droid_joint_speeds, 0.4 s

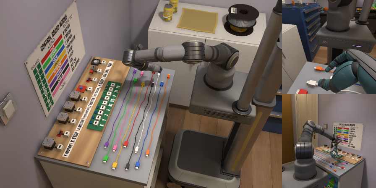R joints -58 55 -57 92 -164 -95 18, 382 14 951, 1 -66 -75, -98 14 -13, 11, tips 12 22 105, 13 56 105, 5 37 62. Torso joints 572. Base. Camera 173 1101 1960, 17 -65 -74, -97 -26 0

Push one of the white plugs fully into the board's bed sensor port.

[-0.18, 0.55, -0.14, 0.01, 0.15, 0.08, -0.29, 0.86, 0.000, 0.000, 0.000, 0.000, 0.000, 0.000, 0.000, 0.000, 0.000, -0.001, 0.000, 0.000, 0.000]
